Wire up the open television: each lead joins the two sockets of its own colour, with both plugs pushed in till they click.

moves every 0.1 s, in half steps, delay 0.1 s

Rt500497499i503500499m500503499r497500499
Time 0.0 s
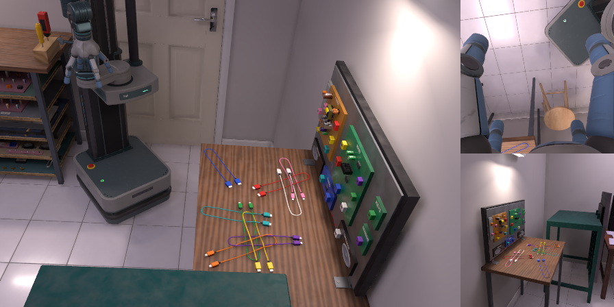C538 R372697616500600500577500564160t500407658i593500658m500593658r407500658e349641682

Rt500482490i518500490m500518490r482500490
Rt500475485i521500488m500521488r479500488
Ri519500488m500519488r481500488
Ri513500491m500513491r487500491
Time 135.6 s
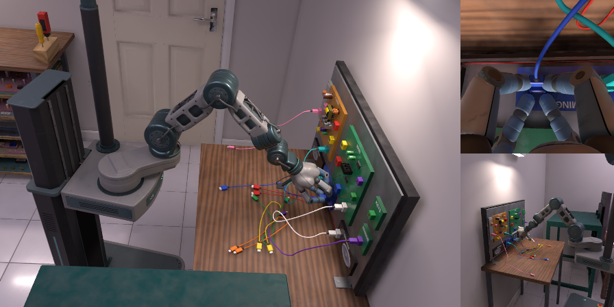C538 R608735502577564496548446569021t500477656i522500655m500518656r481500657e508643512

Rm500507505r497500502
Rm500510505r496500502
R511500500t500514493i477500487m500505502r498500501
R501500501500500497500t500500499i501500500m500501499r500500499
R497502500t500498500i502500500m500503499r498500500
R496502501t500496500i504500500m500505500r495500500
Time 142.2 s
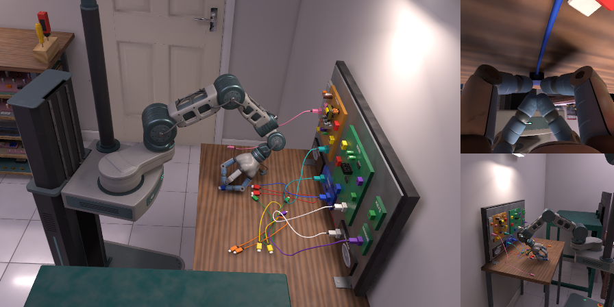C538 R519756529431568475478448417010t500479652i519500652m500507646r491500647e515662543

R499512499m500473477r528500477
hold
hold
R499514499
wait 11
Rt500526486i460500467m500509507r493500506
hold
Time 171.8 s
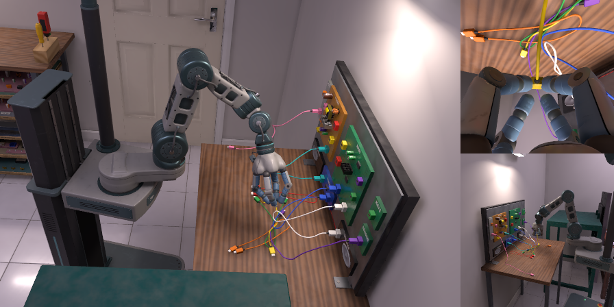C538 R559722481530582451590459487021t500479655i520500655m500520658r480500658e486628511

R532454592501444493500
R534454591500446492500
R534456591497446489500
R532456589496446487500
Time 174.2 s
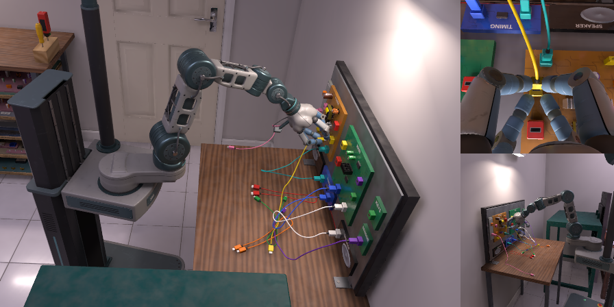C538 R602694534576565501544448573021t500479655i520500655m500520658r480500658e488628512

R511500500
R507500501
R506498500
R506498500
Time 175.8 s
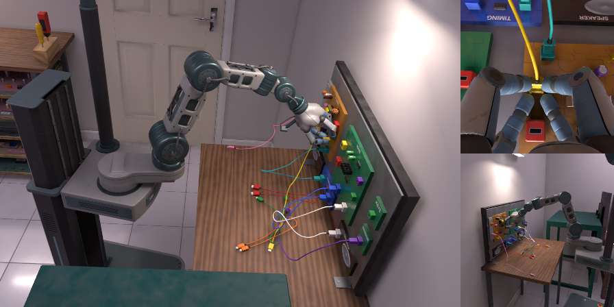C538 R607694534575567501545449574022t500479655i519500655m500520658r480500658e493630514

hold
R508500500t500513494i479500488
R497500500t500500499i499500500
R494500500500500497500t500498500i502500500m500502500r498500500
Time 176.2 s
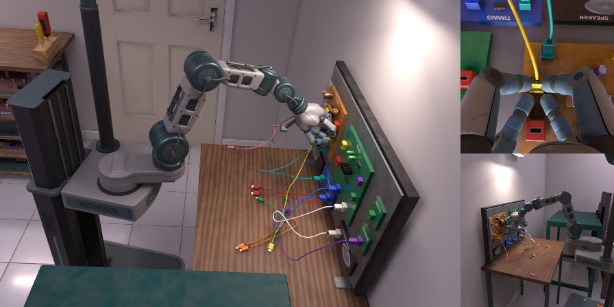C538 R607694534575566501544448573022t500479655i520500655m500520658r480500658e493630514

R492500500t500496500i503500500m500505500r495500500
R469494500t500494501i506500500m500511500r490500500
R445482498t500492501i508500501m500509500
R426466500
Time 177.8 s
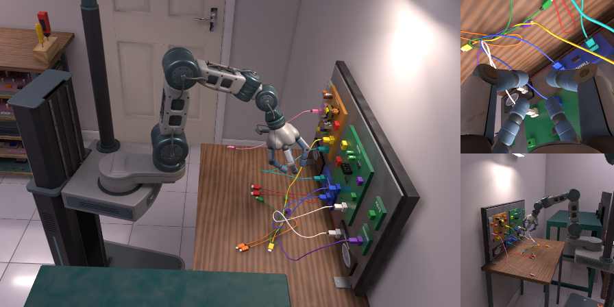C538 R573707501545587481589455502041t500470658i530500657m500530658r470500658e476625505

R479554428516552516500
R479554428514552514500
R479554428514552514500
R479554428513552516500
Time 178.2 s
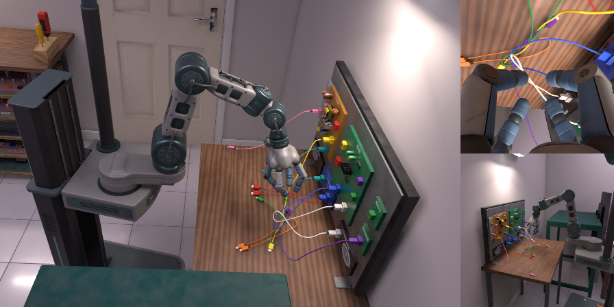C538 R569717488529593478588465467041t500470658i530500657m500530658r470500658e485627502

R480552429511554514500
R480552429511554514500
R479554431508552514500
R480562435507550513500
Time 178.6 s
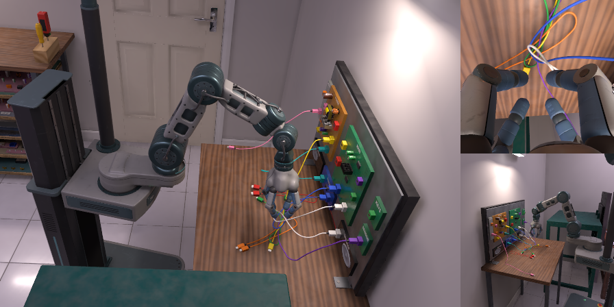C538 R563730471507598479568480429041t500470658i530500657m500530658r470500658e496631496

R483570443507544510500
R489568460504528507500
R494558480501514504500
R499534496
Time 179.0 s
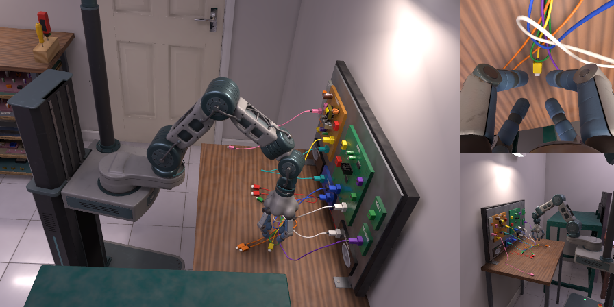C538 R560744460495598483548488413041t500470658i530500657m500530658r470500658e507637488

hold
hold
R500498500501500499500
R500500500
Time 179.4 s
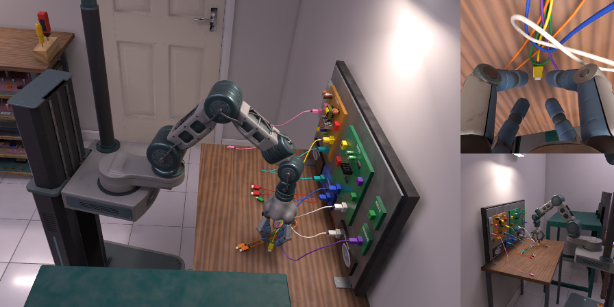C538 R560747460494598483547488412041t500470658i530500657m500530658r470500658e509639487

hold
hold
R496516487503500500500
R493532476504502499500
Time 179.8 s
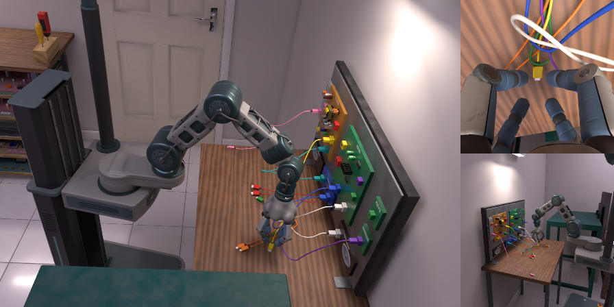C538 R560747460495599484547488412041t500470658i530500657m500530658r470500658e509639487

R493538473504502499500
R496536484
R499532496
R500526500501500499500
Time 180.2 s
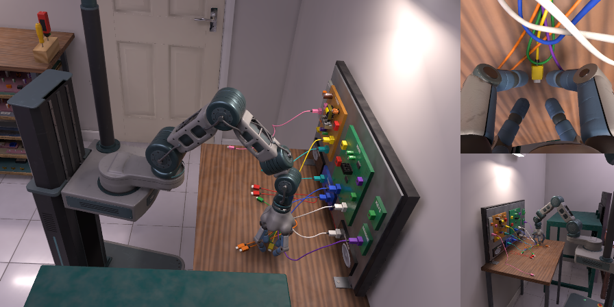C538 R558755456495599486546490412041t500470658i530500657m500530658r470500658e511642483

R501516504
R501508510
hold
R501500504
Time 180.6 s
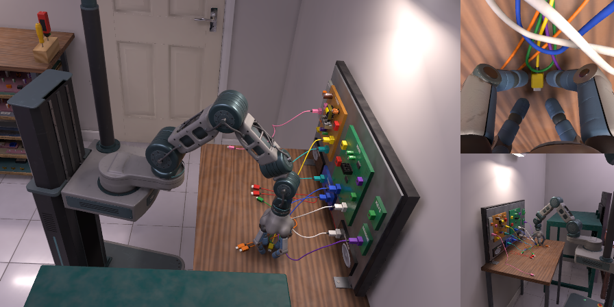C538 R559758456496599487546490412041t500470658i530500657m500530658r470500658e513643482

hold
hold
hold
hold
R501502504496502501500t500505500i495500500m500494500r505500500
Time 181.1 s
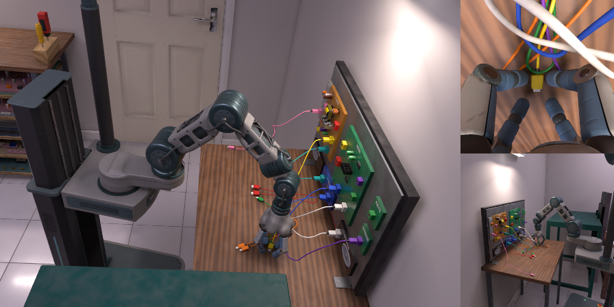C538 R559758457496599487546490412041t500470658i530500657m500530658r470500658e513643483

R504502507492504503500
R503502508490504504500t500505500m500494500r505500500
R501502504492502503500t500501500i499500500m500498500r501500500
R500502500t500507497i490500496m500489495r511500495
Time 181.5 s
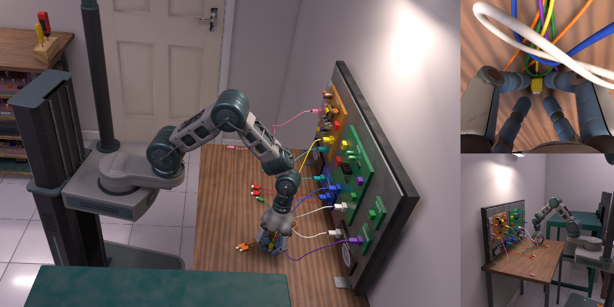C538 R559758458494598483544487411032t500474658i526500657m500526658r474500658e514644485

Rt500514494i480500491m500479490r521500490
R499504499t500518491i473500486m500473485r527500486
R499502499499498501500i476500487m500481489r519500490
R497500494499492501500t500514493i480500489m500491495r509500495
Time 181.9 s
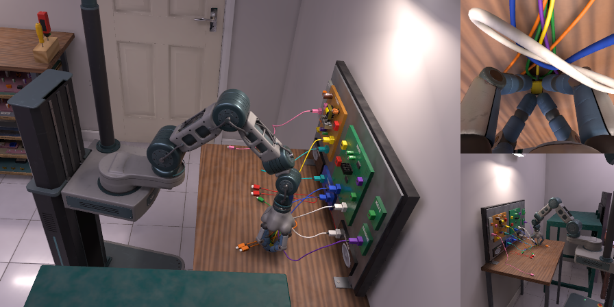C538 R559759458493598480544485411012t500478656i521500656m500510651r489500651e515645486

R494500489499484501500t500512495i483500492m500494497r506500497
R489498480497474500500t500510496i485500493m500496498r504500498
R486496477497468500500t500509496i487500494m500497499r503500499
R486496477494464500500t500508497i488500495m500499500r501500500
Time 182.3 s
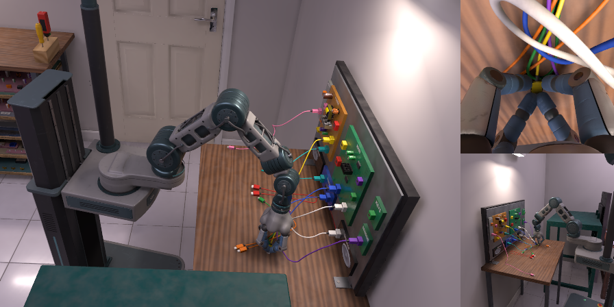C538 R558759456495597478554484417012t500478656i521500656m500510651r489500651e514644485

R487498482490464501500t500507497i490500496m500500501r500500501
R486498486484468501500t500506498i492500497m500502501r498500501
R489498491480470500500t500505499i494500498m500503502r497500502
R490498496475478497500t500503499i496500499m500505502r495500502
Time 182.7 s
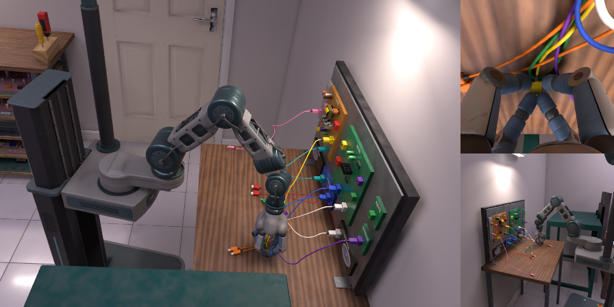C538 R556758452500596473571481432014t500478657i521500656m500511653r488500653e511641485

R492498500467484496500t500503499i497500499m500505502r495500502
R494500503463490494500i497500499m500504502r496500502
R496500504462492496500t500503499i497500499m500503502r497500502
R497500503463494494500i498500499m500503501r497500501
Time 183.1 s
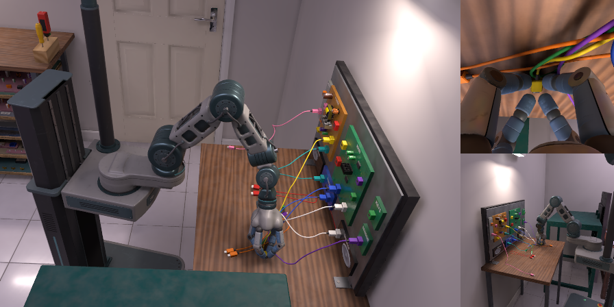C538 R554757451508587452580465450020t500477657i523500657m500516655r483500655e513642494

R496502501466496494500t500502500m500502501r498500501
R497504500472498494500i498500500m500502501
R499506499479498496500i498500500r499500501
R499506499487500499500
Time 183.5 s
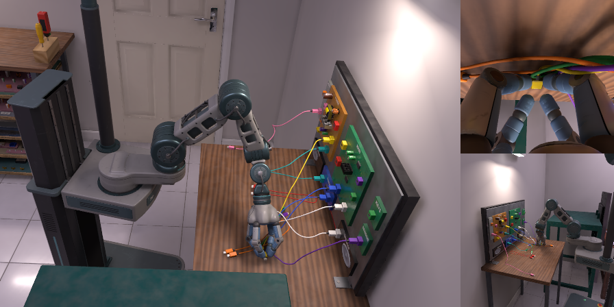C538 R554757451514573433579452463022t500477658i523500657m500519656r480500656e518647505

hold
hold
hold
hold
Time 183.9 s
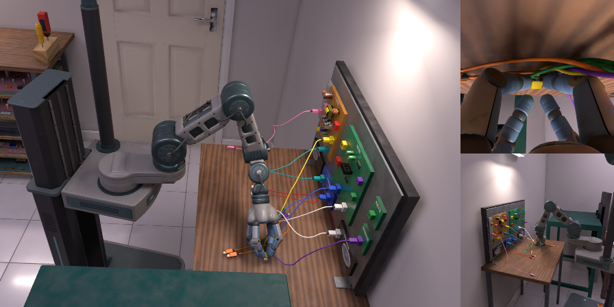C538 R554757451515569429579449466023t500478658i523500657m500519657r479500657e520650508

hold
hold
hold
hold
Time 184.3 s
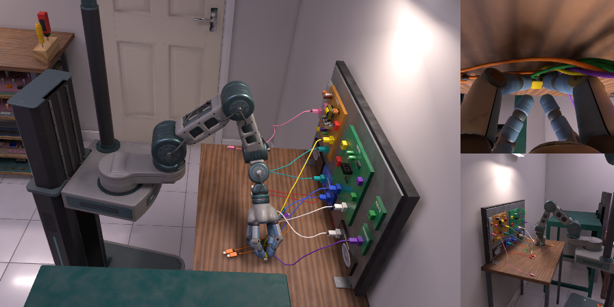C538 R554757451515569429579449466023t500478658i523500657m500519657r479500657e520650508

hold
hold
hold
hold
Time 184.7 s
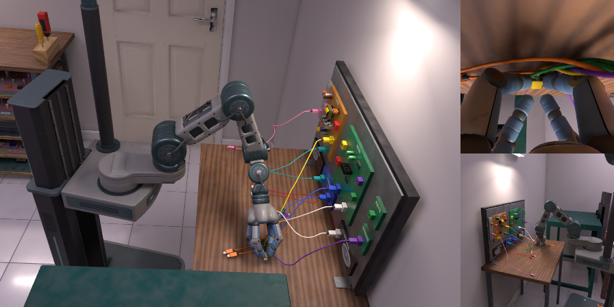C538 R554757451515569429579449466023t500478658i523500657m500519657r479500657e520650508

hold
hold
hold
hold
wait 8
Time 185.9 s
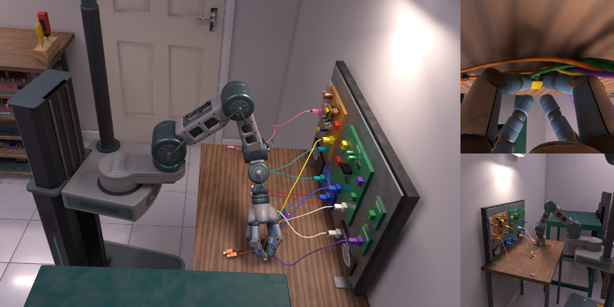C538 R554757451515569429579449466023t500478658i523500657m500519657r479500657e520650508

hold
hold
hold
hold
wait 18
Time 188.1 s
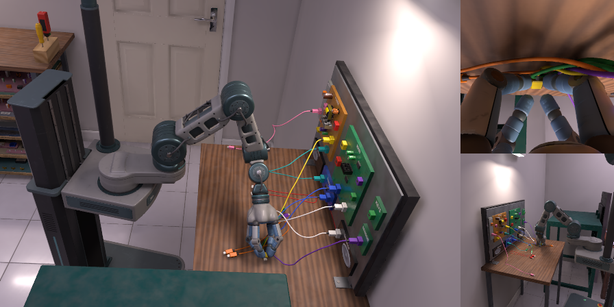C538 R554757451515569429579449466023t500478658i523500657m500519657r479500657e520650508

hold
hold
hold
hold
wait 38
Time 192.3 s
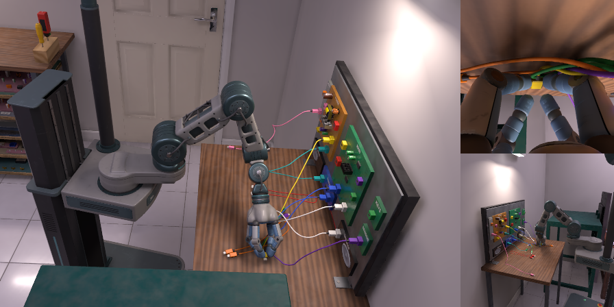C538 R554757451515569429579449466023t500478658i523500657m500519657r479500657e520650508

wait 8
R500500500500500500500
hold
hold
hold
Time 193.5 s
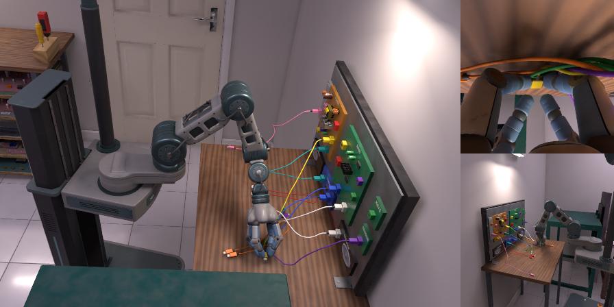C538 R554757451515569429579448466023t500477658i524500658m500519657r479500657e520650508

hold
R500504497i498500499m500501500r499500500
R500506497501500501500t500500499i500500499m500503500r498500500
Rt500498500i501500500m500505501r496500501
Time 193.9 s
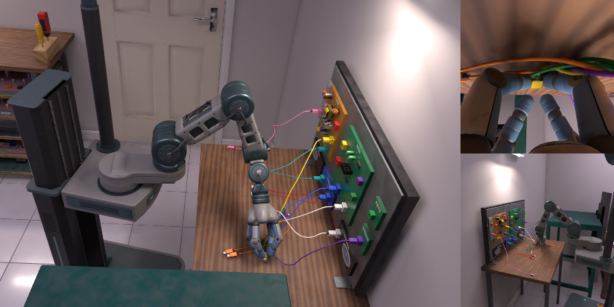C538 R554757451515569429579449466023t500477658i523500658m500519657r479500657e520650508

Rr496500500
R499504499t500498500
Rt500498500i502500501r499500500
Rt500497500m500501500
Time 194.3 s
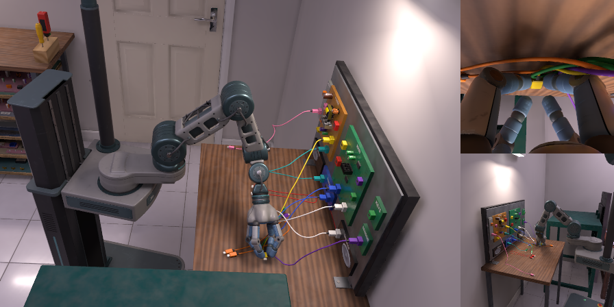C538 R554757451515569430579449466028t500477657i524500657m500524658r476500657e520650508

hold
R499504499
Rt500498501i503500501
hold
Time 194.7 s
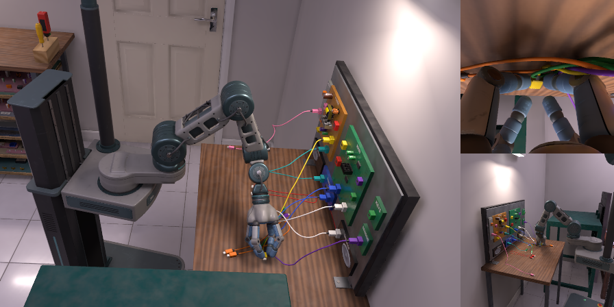C538 R554757451515569430579449466030t500476657i524500657m500524658r475500657e520649508

hold
R499502499497514500500t500503498i493500497m500491496r509500496
R500502500494526500500t500517492i473500486m500472485r528500485
R500502500494520500500t500528483i458500471m500458470r541500471
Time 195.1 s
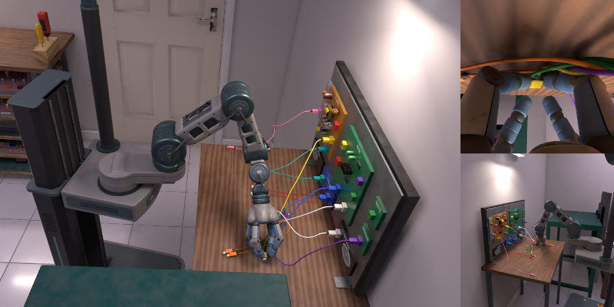C538 R554757450514569429579449465030t500476657i524500657m500524658r476500657e520650508

R500502500497508500500t500531480i456500464m500461467r538500468
Rt500529481i458500467m500470475r529500476
Rt500524486i464500474m500477482r523500483
R500502500t500519491i471500482m500483489r516500490
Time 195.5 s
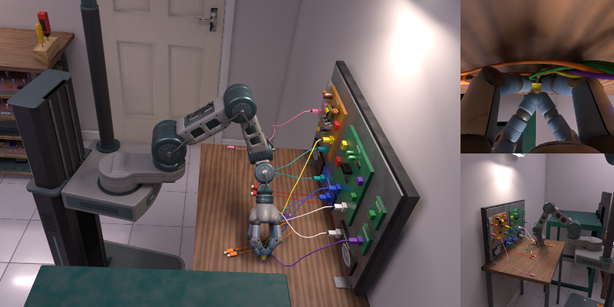C538 R553757450506568426574448458010t500479655i519500655m500508650r492500650e522653510

Rt500513494i479500488m500490495r509500495
Rt500511495i483500491m500494497r506500497
Rt500511495r506500497
hold
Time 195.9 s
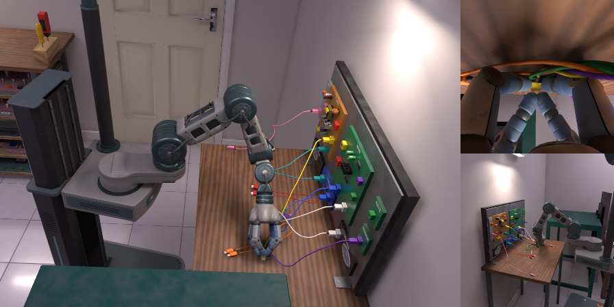C538 R553757451506568426574448458013t500478656i520500656m500510652r490500651e522653510

Rt500511496i484500492m500494497r505500497
hold
Rt500510496m500495497
Rt500513494i481500490m500491495r508500495
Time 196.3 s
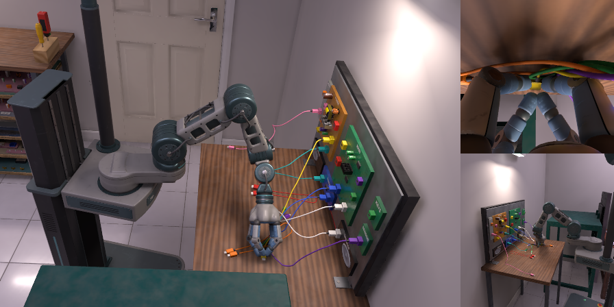C538 R553757451506568426574448458013t500478656i520500656m500510652r490500652e522653510

Rt500515493i478500489m500489493r511500494
Rt500516492i476500487m500487492r513500492
Ri477500487r512500493
Rt500515493i478500488m500489493r511500494
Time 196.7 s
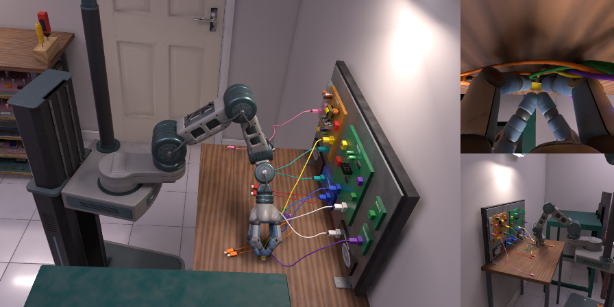C538 R553757451506568426574448458013t500478656i520500656m500509652r490500651e522653510

Rr510500494
Rt500509496i486500493m500497498r503500498
Rt500512495i482500491m500492496r507500496
Rt500515493i478500488m500488493r511500493
Rt500519490i472500483m500483489r517500489
Rt500522488i468500479m500479485r520500486
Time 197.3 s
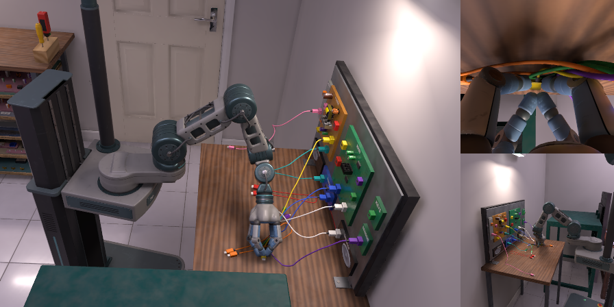C538 R553757451506568426574448458013t500478656i520500656m500509652r490500652e522653510

Ri469500480m500480486
Rt500518491i474500484m500485490r515500490
R499502499i475500485r514500491
Rt500513494i481500490m500492495r508500495
Rt500515493i478500488m500489493r510500494
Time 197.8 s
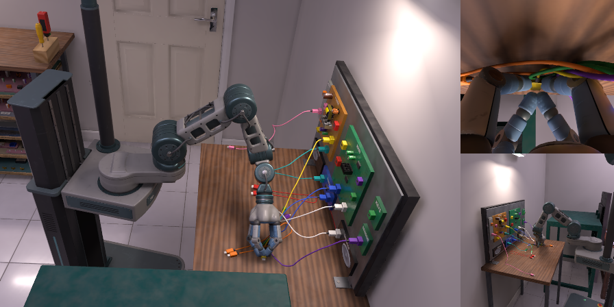C538 R553757451506568426574448458012t500478656i519500656m500509652r491500651e522653510

Rt500518491i474500484m500485490r515500490
Rt500521489i469500480m500481486r519500487
Rt500527484i462500472m500473478r527500479
Rt500533478i455500462m500466469r533500470
Rt500534476i453500458m500465466r535500467
hold
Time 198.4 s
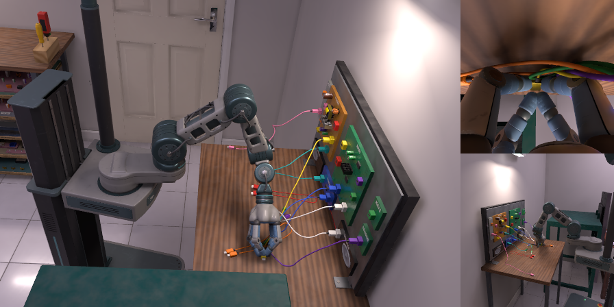C538 R553758451506568427574448458011t500479656i519500656m500508651r492500651e522653510

hold
hold
hold
hold
Rt500532480m500511506r488500506
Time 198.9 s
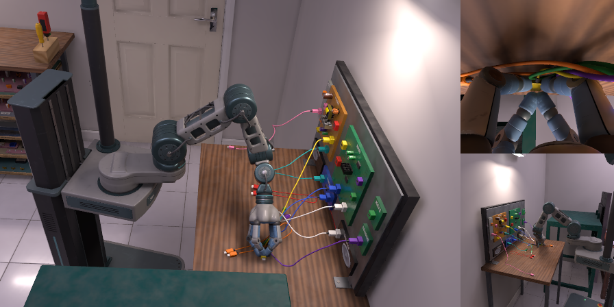C538 R553758451506568427574448458010t500479655i518500656m500508651r492500651e522653510

Rm500512506
Rr489500506
hold
Rm500503502
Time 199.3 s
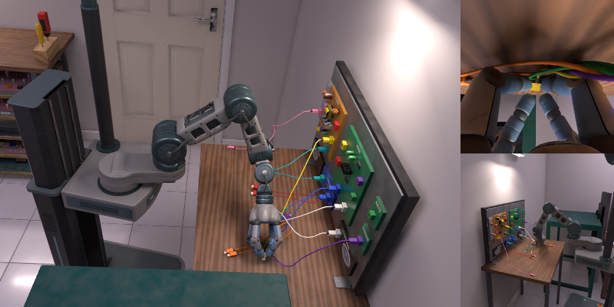C538 R553758451506568427574448458019t500479656i518500656m500517656r482500656e522653510

Rt500533480
hold
hold
hold
R496478499
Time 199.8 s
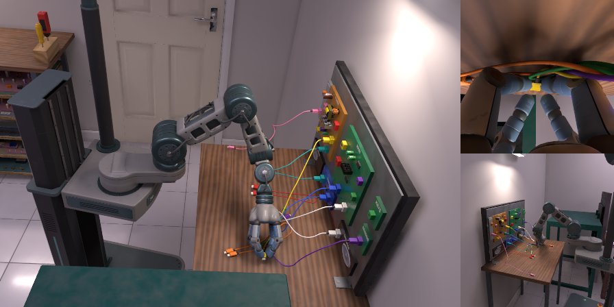C538 R553758451506568427574448458022t500479656i518500656m500520658r480500657e522653510

R493452499
R493432501500498500500
R492426506500496500500
R491420514500490500500
